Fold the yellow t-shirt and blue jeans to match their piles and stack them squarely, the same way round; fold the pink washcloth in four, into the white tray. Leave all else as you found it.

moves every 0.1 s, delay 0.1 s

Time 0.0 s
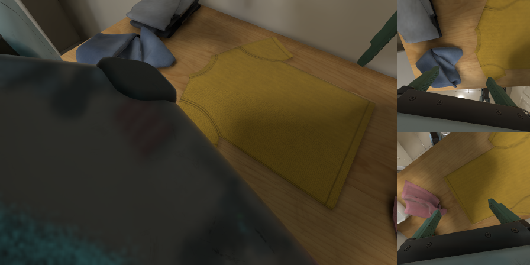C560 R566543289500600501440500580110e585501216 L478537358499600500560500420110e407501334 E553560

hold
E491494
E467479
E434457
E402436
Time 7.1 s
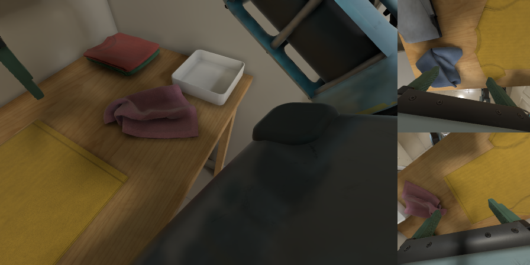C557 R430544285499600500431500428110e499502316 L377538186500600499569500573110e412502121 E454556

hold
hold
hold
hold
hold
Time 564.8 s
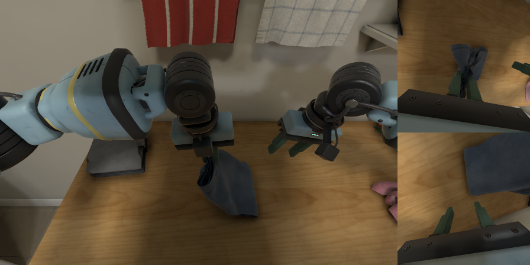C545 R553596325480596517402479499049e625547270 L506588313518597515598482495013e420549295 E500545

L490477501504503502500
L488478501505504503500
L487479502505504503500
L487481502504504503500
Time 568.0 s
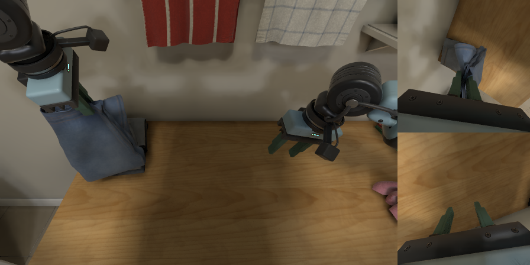C545 R553595325480596517402479499049e625547270 L439562326496593537522537410012e377533271 E500545

L490500502500506503500
L491500502501505503500
L494499501501503502500
hold
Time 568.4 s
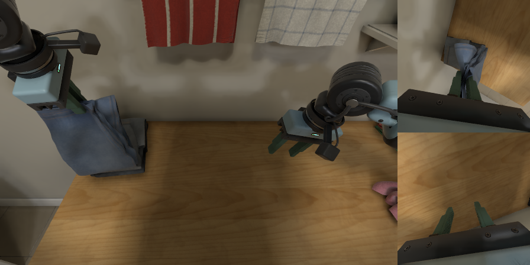C545 R553595325480596517402479499049e625547270 L435562327495593537513538408012e375534269 E500545

hold
hold
hold
hold
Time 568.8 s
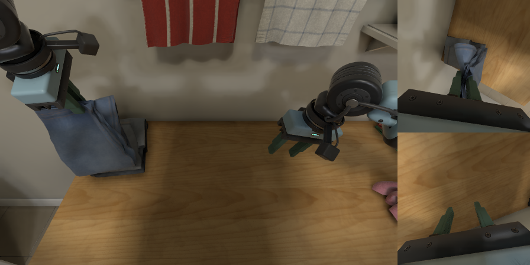C545 R553595325480596517402479499049e625547270 L435562327495593538513538408012e374534268 E500545

hold
hold
hold
hold
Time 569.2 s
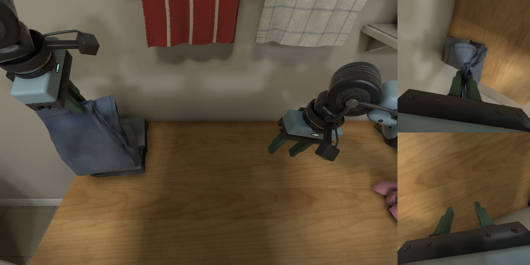C545 R553595325480596517402479499049e625547270 L435562327495593538513538408012e374534268 E500545

hold
hold
hold
hold
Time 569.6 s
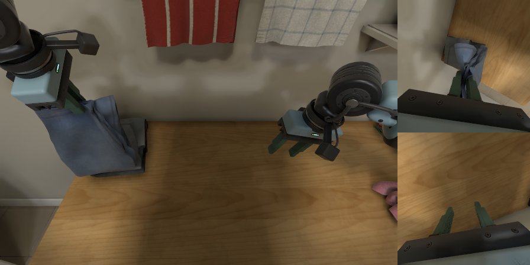C545 R553595325480596517402479499049e625547270 L435562327495593538513538408012e375534268 E500545

hold
L501502500499501500500
L501506500
L501508500498501500500
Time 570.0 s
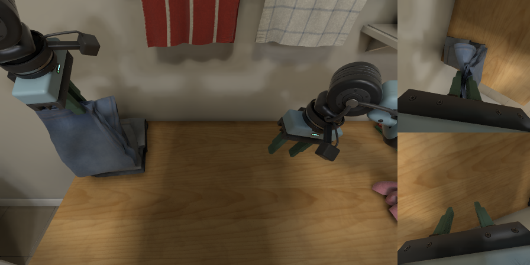C545 R553595325480596517402479499049e625547270 L435563327495593537512537408012e375534269 E500545

L501508500498500500500
L501508500498500500500
L501509500497501500500
L501509500497501500500
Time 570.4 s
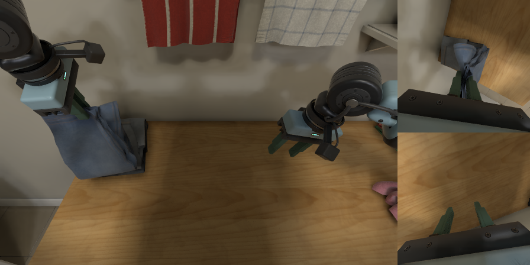C545 R553595325480596517402479499049e625547270 L436567327495594534512534407012e375536269 E500545

L500508500497501500500
L500507502
L499507504498500500500
L498506510497500500500
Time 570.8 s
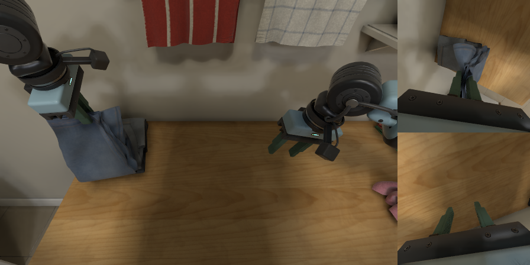C545 R553595325480596517402479499049e625547270 L436571328496595530512531406012e375537270 E500545

L498505515497500500500
L498505520497500500500
L497505522e509498508
L496506522498501500500
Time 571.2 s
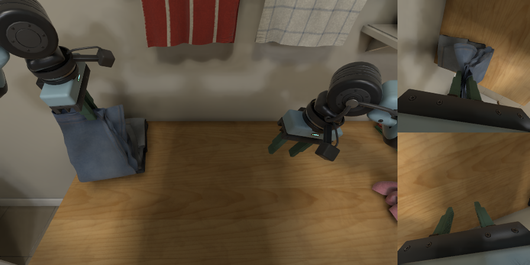C545 R553596325480596517402479499049e625547270 L435574335496597526512526404012e378538273 E500545

L496507521498501499500
L497510520498500499500
L497509519
L498510518499500500500
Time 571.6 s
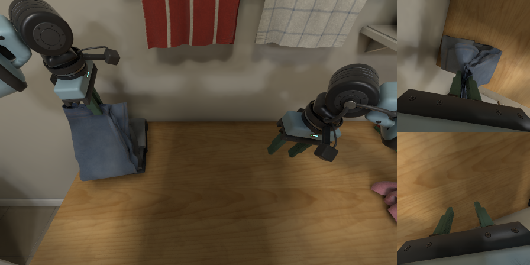C545 R553596325480596517402480499049e625547270 L433578345497597523512523404012e382540277 E500545

L497512518
L497513518499500500500
L497514517
L498513516499500500500
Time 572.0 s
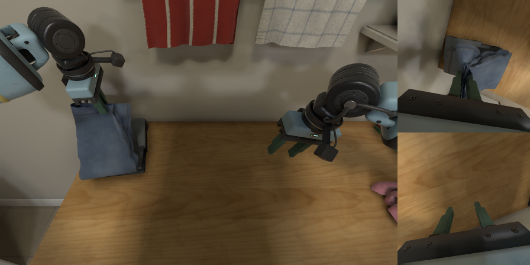C545 R553596325480596517402480499049e625547270 L432584353497598521513522403012e386542280 E500545

L498513515
L498514514
L498514514500500500500
L498514513
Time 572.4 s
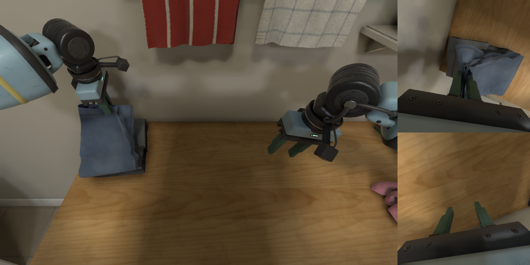C545 R553596325480596517402479499049e625547270 L430590359497598521513521403012e390545283 E500545

L499514511
L499513510500499500500
L499513510
L498513509
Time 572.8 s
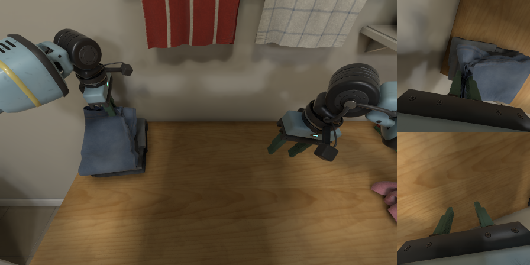C545 R553596325480596517402479499049e625547270 L430596364496598520514521403012e394547285 E500545

L499512508
L499510507e505501503
L499509506
L500505503
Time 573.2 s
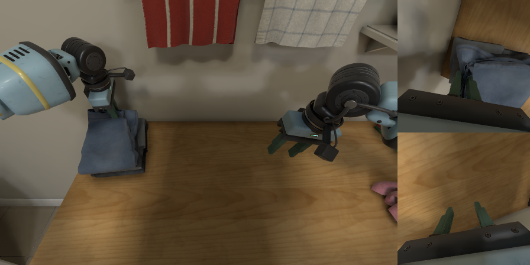C545 R553596325480596517402479499049e625547270 L429601368496598520514521403012e397549287 E500545

hold
L500500500
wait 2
L500503502
L500505504
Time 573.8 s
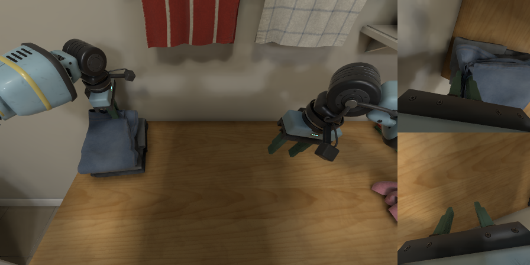C545 R553596325480596517402479499049e625547270 L429602368496598521514521403012e398549287 E500545

L500507505
L499508505
L499510506
L500511507
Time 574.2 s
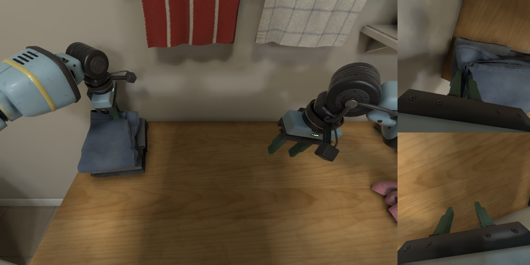C545 R553596325480596517402479499049e625547270 L429605370496598520514521403012e400550288 E500545

L500511506
L500510505
L500510505
L500511505
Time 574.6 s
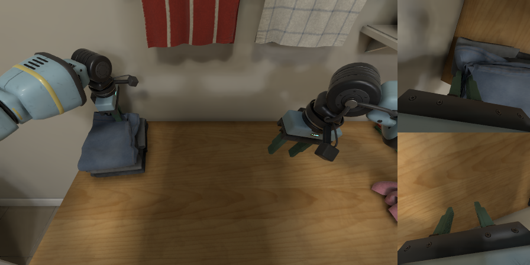C545 R553596325480596517402479499049e625547270 L429609373496598520514521403012e403552289 E500545

L500510505
L501510504
L500510503
L500510503
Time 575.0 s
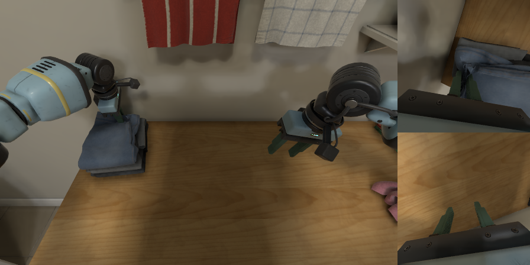C545 R553596325480596517402479499049e625547270 L428612375496598520514521403012e406554291 E500545

L500510502
hold
hold
hold
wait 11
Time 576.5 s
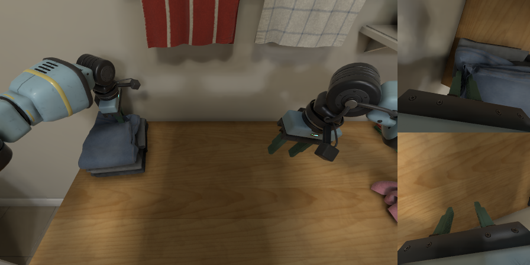C545 R553596325480596517402479499049e625547270 L428613376496598520514521403013e407554291 E500545

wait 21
L500505501501500500500
L500501501502500500500
L500499502503500500500
L500498502503500500510
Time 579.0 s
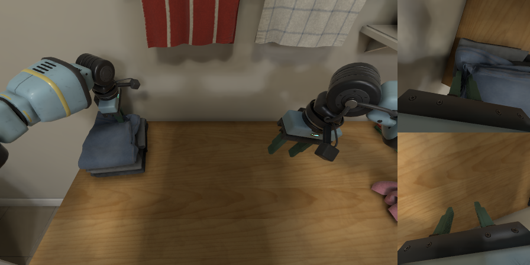C545 R553596325480596517402479499049e625547270 L429612375496597522514522403013e406554290 E500545

L500498502504500500500
L500499502504500500507
L499500501504500500500
L499499502504500501511
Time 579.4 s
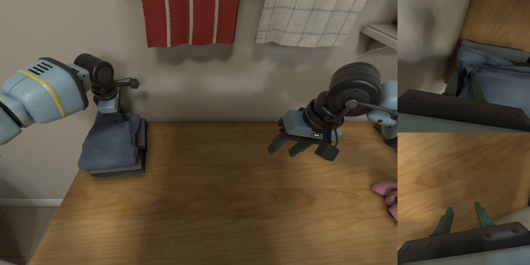C545 R553596325480596517402479499049e625547270 L429611376496596527514527405024e403554289 E500545

L499500502504500501500
L500500503504500501511
L499500504504500501500
L499500503503500500500
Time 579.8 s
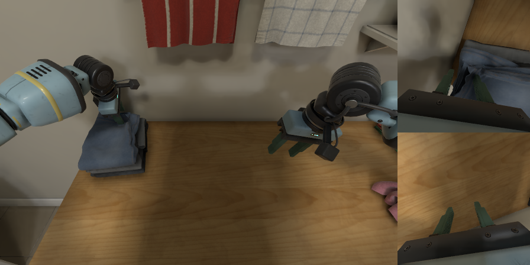C545 R553596325480596517402479499049e625547270 L428610377494594533513534407046e401554288 E500545

L499499503502500500500
L499497504
L500494503501500500500e500493501
L500492502501500500504
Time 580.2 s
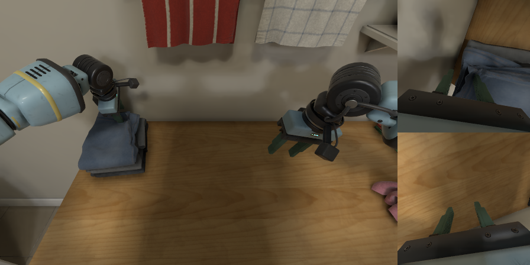C545 R553596325480596517402479499049e625547270 L428609378494593535513536407046e400554288 E500545

L499489502
L500489501501500500500
L501487501501499500500
L500487500500498500504
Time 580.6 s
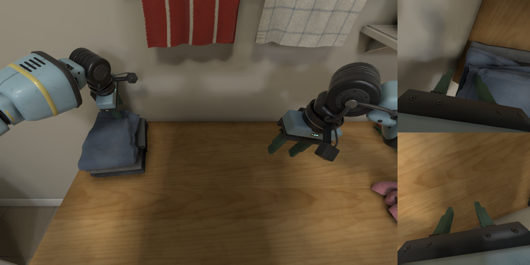C545 R553596325480596517402479499049e625547270 L428605379494593537513537408050e400551288 E500545

L501485498499497499500
L502484494498495498500
L503483491498494497500
L504484489499494497503
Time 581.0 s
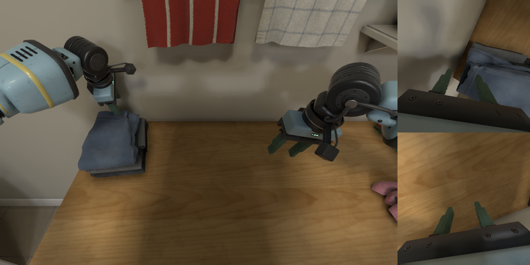C545 R553596325480596517402479499049e625547270 L428598377494594535520535409054e399548288 E500545

L504484487498495498500
L505483485498495498500
L506484485498495498500
L505486485498496498503
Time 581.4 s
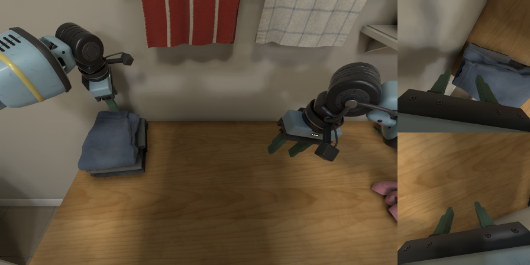C545 R553596325480596517402479499049e625547270 L431590371494594532528533410057e396545286 E500545

L504487486499496498500
L504489488499497499500
L503494493
hold
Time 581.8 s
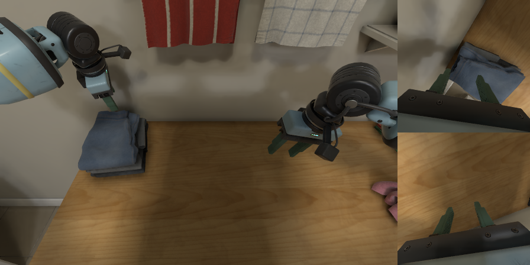C545 R553596325480596517402479499049e625547270 L433585366495595531533531411060e393543285 E500545

L500500500500500499500
hold
L499501501500499500500
L498503502500495499500
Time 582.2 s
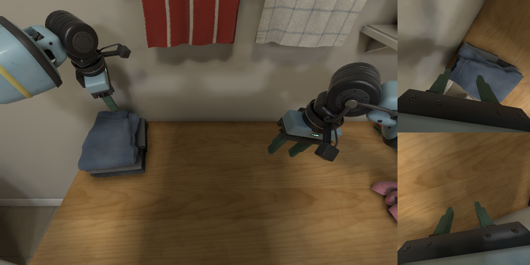C545 R553596325480596517402479499049e625547270 L433585365495595531534530411060e393543285 E500545

L496504503500490497500
L494505504500486496500e501499501
L493506505500485495500
L494505504500487496500
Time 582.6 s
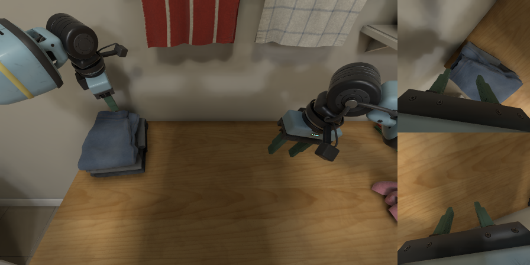C545 R553596325480596517402479499049e625547270 L431587367495595530549529418060e393543285 E500545

L495505503499489497500
L496504503500490497500
L496504503500490497500
L496504503500489497500
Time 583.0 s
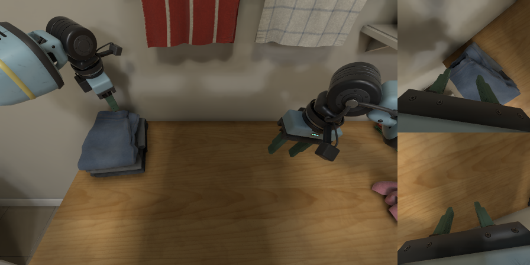C545 R553596325480596517402479499049e625547270 L428589368495596529564525428060e394544285 E500545

L496504503500489496500
L497504503500489496500
L496505503500489497500
L497505503500489497500
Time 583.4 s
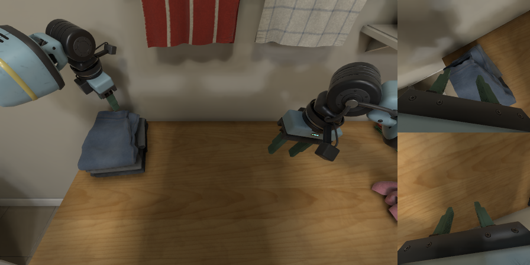C545 R553596325480596517402479499049e625547270 L427590370495596528577522440060e395546286 E500545

L497504503500489497500
L497504503500489497500
L496505503500488496497
L497505503500488496500
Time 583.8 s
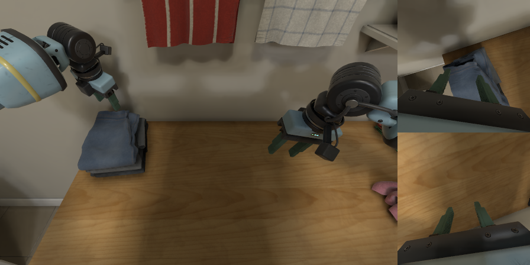C545 R553596325480596517402479499049e625547270 L425592371495596527587518454058e396547286 E500545

L497505503500488496500
L497505503500488497500
L497505503500488497500
L498507503500487496500
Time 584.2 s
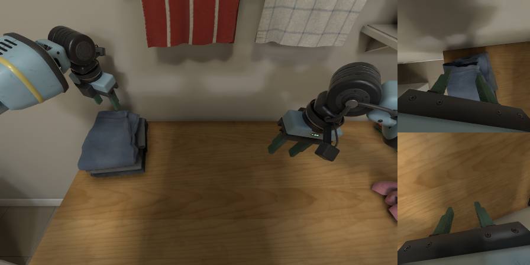C545 R553596325480596517402479499049e625547270 L424594372495596526595513471057e397548287 E500545

L498509504499486495500e505501502
L497510505499487496500
L497509505500488497500
L498510503500490498500
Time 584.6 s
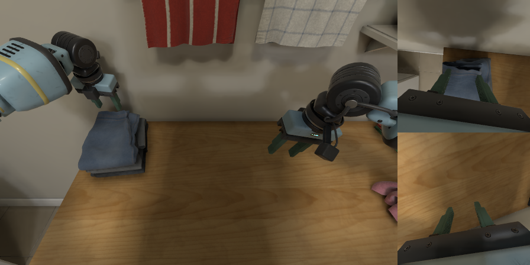C545 R553596325480596517402479499049e625547270 L423598374496597525599506490057e399549288 E500545

L499508503500491498500
L499507503500491498500
L499507503500492498500
L499507502500494498500
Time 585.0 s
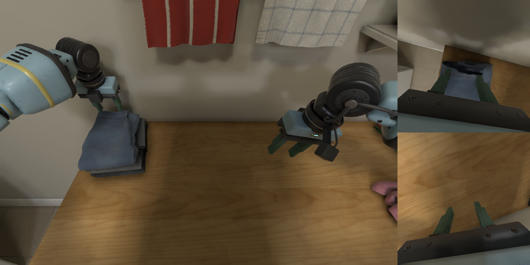C545 R553596325480596517402479499049e625547270 L422602376496597524600503505057e401551289 E500545

L500506502500495498500
L500506502500497499500
L500506502
L499507502
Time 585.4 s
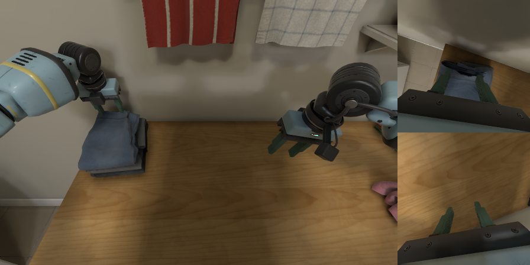C545 R553596325480596517402479499049e625547270 L422605376496597524599501511057e402553289 E500545

L499508503500500500497
L499509503500500500496
L500509503500500500509
L500509502
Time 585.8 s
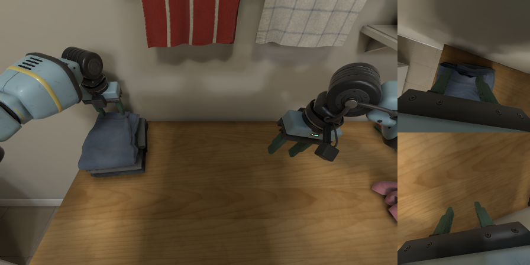C545 R553596325480596517402479499049e625547270 L422608378496597524599501511057e404554290 E500545

L500508502
L499508502
L499507501
L500506501
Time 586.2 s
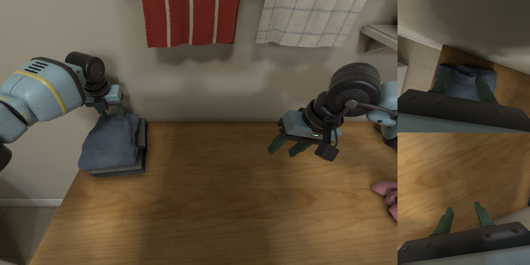C545 R553596325480596517402479499049e625547270 L422612379496597524599501511056e406556290 E500545

L500505501
hold
L499504500
hold
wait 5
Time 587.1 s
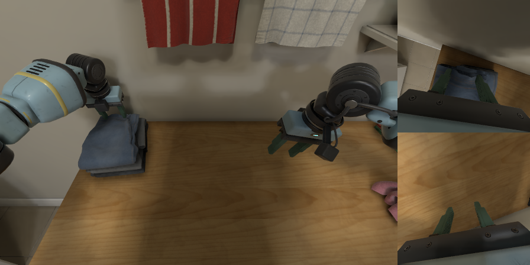C545 R553596325480596517402479499049e625547270 L422612379497597524599501511056e406556290 E500545

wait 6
L500501500
L500498500
L499495500
L499492499
L500489499
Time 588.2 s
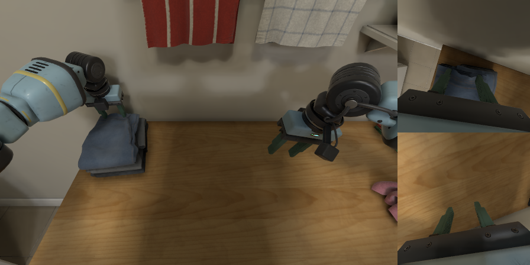C545 R553596325480596517402479499049e625547270 L422611379497597524599501511056e406555290 E500545

L500486498
L501483496
L502480493e489489497
L504475488500501500500
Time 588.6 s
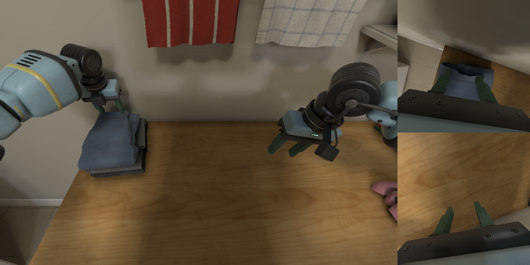C545 R553596325480596517402479499049e625547270 L422605378496597524599501511056e404553290 E500545

L505472484
L508470479500501500500
L509471476500502501500
L510473476
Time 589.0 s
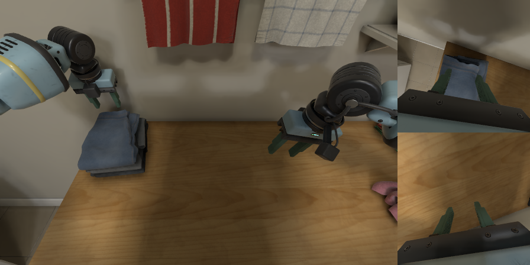C545 R553596325480596517402479499049e625547270 L424593371496597524600501510056e396548286 E500545

L510478478499501500500
L510485480499501500500
L510489482499501500500
L510491484499502500500e494494496
